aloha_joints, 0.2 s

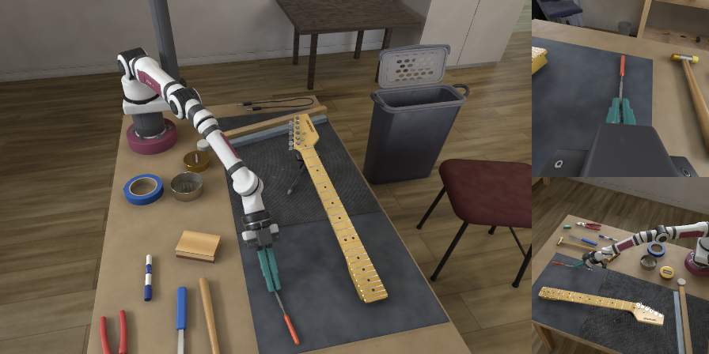R joints -28 85 33 -52 25 51, 674 292 868, 74 10 -67, 14 -99 0, 4. Camera 1149 178 1637, -74 15 -66, 20 98 0
[-0.495, 1.483, 0.583, -0.908, 0.431, 0.894, 0.05]

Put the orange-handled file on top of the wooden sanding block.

[-0.511, 1.420, 0.717, -1.051, 0.384, 1.075, 0.06]
